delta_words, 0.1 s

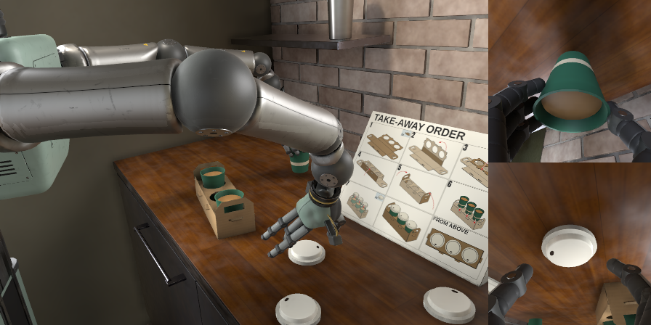R 112 488 767, -12 90 42, -96 0 -28, 84, tips 0 -52 145, 23 103 129, 0 50 147, -23 103 129. L 149 441 1266, 36 93 -9, 26 0 97, 69, tips 0 46 145, 23 -35 146, 0 -41 146, -23 -36 147. Base. Camera 1452, -3 36 93, 100 8 0

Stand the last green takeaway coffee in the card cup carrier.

R right 0 open 1t500501500i500500500m500500500r500501500 L left 25 up 33 near 18 cw 6 close 15t500492500i500506499m500508499r500505499 B500500500
